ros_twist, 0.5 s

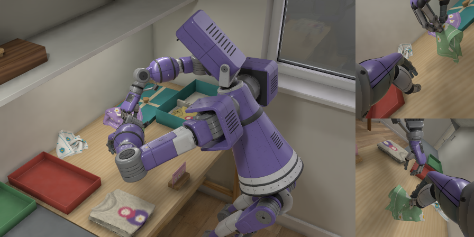R 546 41 158, 0 0 -100, 3 100 0, 0, tips 16 35 125, 21 49 125, 6 49 127, -13 47 122. L 496 196 110, 0 0 -100, -98 17 0, 26, tips 15 -26 124, 21 -68 125, 4 -67 125, -13 -68 122. Base. Camera -515 1331 1281, 44 -70 -55, -85 -53 0

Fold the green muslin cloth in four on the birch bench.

right_twist: {linear: {x: -0.009, y: -0.039, z: 0.046}, angular: {x: 0.02, y: 0.00, z: -0.19}}
right_gripper: {position: 0.000}
right_thumb: {thumb_x: 0.000, thumb_y: 0.000, thumb_z: 0.000}
right_index: {index_x: 0.000, index_y: 0.000, index_z: 0.000}
right_middle: {middle_x: 0.000, middle_y: 0.000, middle_z: 0.000}
right_ring: {ring_x: 0.000, ring_y: 0.000, ring_z: 0.000}
left_twist: {linear: {x: 0.000, y: 0.000, z: 0.000}, angular: {x: 0.00, y: 0.00, z: 0.00}}
left_gripper: {position: 0.027}
left_thumb: {thumb_x: 0.000, thumb_y: 0.000, thumb_z: 0.000}
left_index: {index_x: 0.000, index_y: 0.000, index_z: 0.000}
left_middle: {middle_x: 0.000, middle_y: 0.000, middle_z: 0.000}
left_ring: {ring_x: 0.000, ring_y: 0.000, ring_z: 0.000}
cmd_vel: {linear: {x: 0.000, y: 0.000}, angular: {z: 0.000}}
